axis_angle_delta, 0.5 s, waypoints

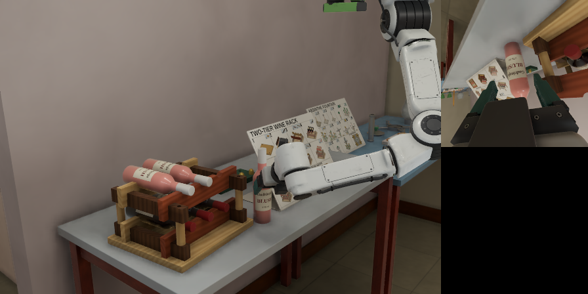R 570 299 136, 62 -46 -64, 61 79 3, 79. Base. Camera -157 1313 619, 65 -71 -27, -74 -67 -3

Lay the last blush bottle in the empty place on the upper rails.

position: 1.0 -1.1 -1.1; rotation: -0.49 -0.44 0.75 10.6
base: -0.1 0.0 0.0
